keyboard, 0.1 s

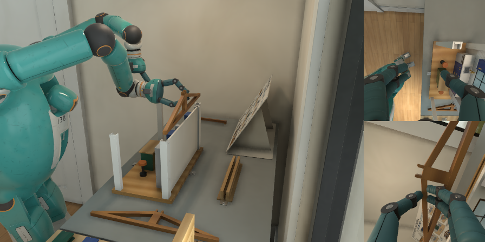R 6 300 1060, 95 4 -32, -13 96 -26, 5, tips 0 -11 144, 12 12 146, -12 11 147. L -189 341 1238, 2 100 0, 95 -2 -31, 65, tips 0 42 146, 12 -41 146, -12 -41 147. Base. Camera 584, 0 35 94, 100 1 0

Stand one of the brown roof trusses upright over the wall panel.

R> d1 f1 w4 l1 x5
